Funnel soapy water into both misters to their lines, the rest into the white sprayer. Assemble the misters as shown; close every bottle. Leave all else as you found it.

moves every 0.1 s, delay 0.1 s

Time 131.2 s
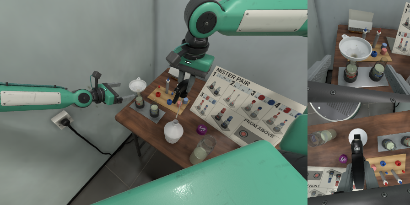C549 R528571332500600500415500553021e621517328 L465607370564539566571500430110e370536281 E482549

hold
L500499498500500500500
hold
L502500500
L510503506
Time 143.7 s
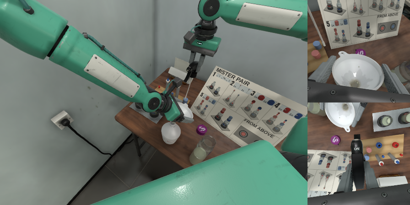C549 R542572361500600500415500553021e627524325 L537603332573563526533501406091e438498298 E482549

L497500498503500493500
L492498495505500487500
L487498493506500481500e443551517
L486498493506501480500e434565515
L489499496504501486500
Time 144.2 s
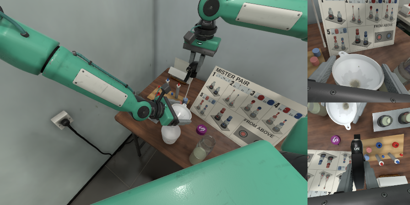C549 R542572361500600500415500553021e626524325 L533604331584545531534501406091e426509303 E482549

L496499497502500494500
hold
hold
L495501497502501492500e471538501
L488503495505501486500e450571498
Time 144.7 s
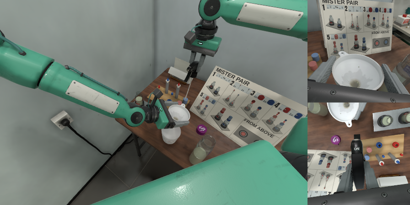C549 R542571361500600500415500553021e627525325 L532603330588536532533502406091e414521305 E482549

L486506496504500487500
L492505497503500493519
L500503497501500497500
hold
hold
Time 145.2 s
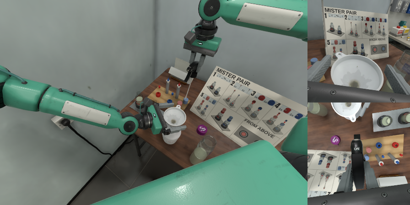C549 R542572361500600500415500553021e627525325 L529606329592520533534501406110e400544303 E482549

L495498498
L482495494
L469492489
L462490485e453508474
L459490483500500500497e450513468
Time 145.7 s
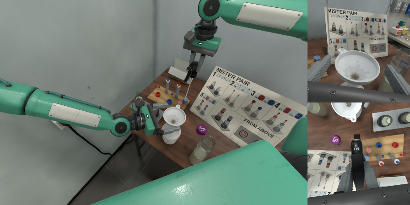C549 R542572361500600500415500553021e627524325 L520604326592521533534501406110e393544299 E482549

L456489483e449513462
L456490483500500499497e449515458
L463494481e458515460
L476501479501500499497e473517471
L500512478501499497500e497515497
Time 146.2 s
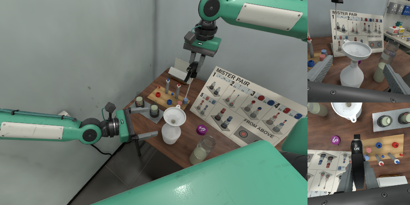C549 R542572361500600500415500553021e628525325 L499601318592520534534501406101e369549280 E482549

L521522477501498495497
L534529476502498495500
L537531476502498495497
L537530476502498495500e537545523
L536530475502497495500e538549518
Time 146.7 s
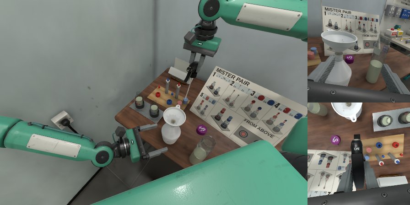C549 R542572361500600500415500553021e627525325 L512614306592511538538501407095e376562287 E482549

L536530475502497495500e537552511
L536530475501498495500e537554504
L536530475502498495500e533561492
L533528477502498495500e527561483
L520517485e516539486
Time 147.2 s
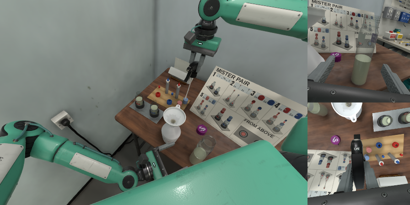C549 R542572361500600500415500553021e627525325 L531630294591502542542500409095e396591291 E482549

L507506494500499499500e506514494
hold
hold
hold
hold
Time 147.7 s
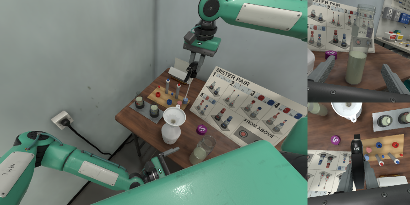C549 R542572361500600500415500553021e627525325 L535633292590500543543500410095e400601288 E482549

L499499499
L498499500
hold
hold
hold
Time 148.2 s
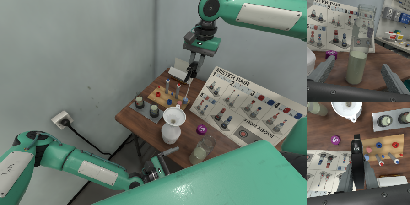C549 R542572361500600500415500553021e627525325 L534633293590500543543500410095e400601288 E482549

L513499505
L526500511e524503510
L533500513e531503513
L532499513e530502511
L531499513e529503509
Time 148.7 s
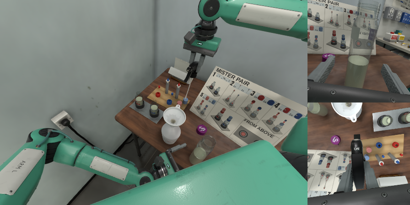C549 R542572361500600500415500553021e627524325 L545633298590500543543500410095e408602291 E482549

L530499513e528502508
L526499511e525502506
L522499509e521500505
L513500505
L505499502
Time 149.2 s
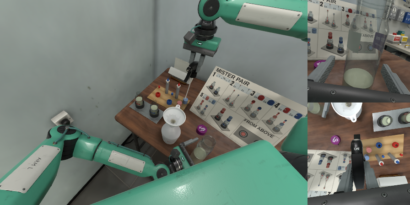C549 R542572361500600500415500553021e627525325 L559633304590500543543500410095e421603295 E482549

L500499499
hold
hold
L500499499501500500460
L499499499501500500460
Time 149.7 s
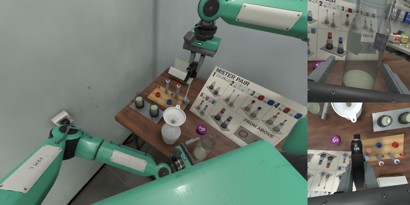C549 R542572361500600500415500553021e627525325 L559633304590500543543500410093e423603295 E482549

L499499499500500500460
L499499499500500500460
L499499499500500500490
L500499499500500500490
L500497499500500500490
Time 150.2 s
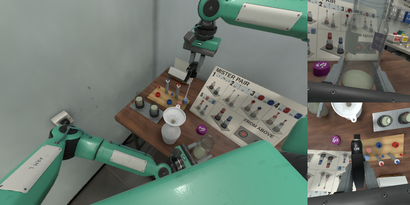C549 R542572361500600500415500553021e627525325 L559633305590500543543500410055e423603295 E482549

L499489499
L499480499
L500475498e499484510
L500476498e501484510
L500484499e500490506
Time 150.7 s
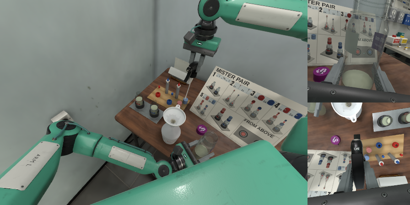C549 R542572361500600500415500553021e627524325 L559625304590500543543500410055e422599298 E482549

Le499497501
hold
hold
B499500499
B493497489
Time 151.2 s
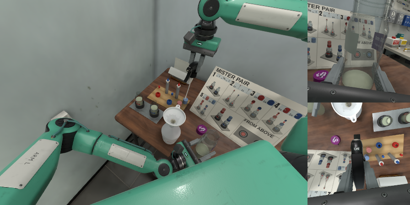C549 R542572361500600500415500553021e627525325 L559623304590500543543500410055e422597299 E482549

B483493471
B472490454
L504498495 B466488445
B467488447
B474490458
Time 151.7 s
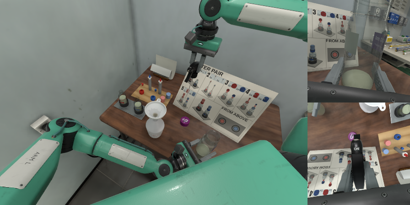C549 R542572361499600500416500554021e623525328 L559623304590500543543500410055e419597299 E482549

B486495477
hold
hold
hold
hold
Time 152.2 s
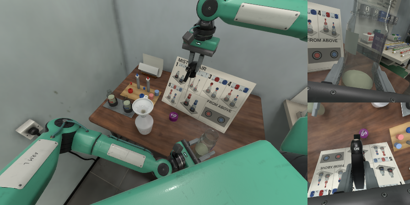C549 R542572361500600499415501553021e627524325 L559623305590500543543500410055e423597298 E482549

hold
hold
hold
hold
hold
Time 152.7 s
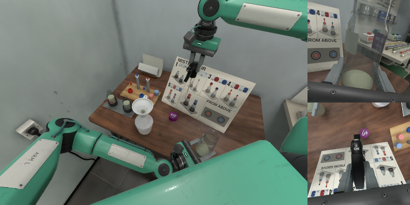C549 R542572361500600500415500553021e627525325 L559623304590500543543500410055e422597299 E482549

hold
L493494507498494497500
L486489515495489495500
L481486519494486494500e490510492
L482486518494486493500e493510492
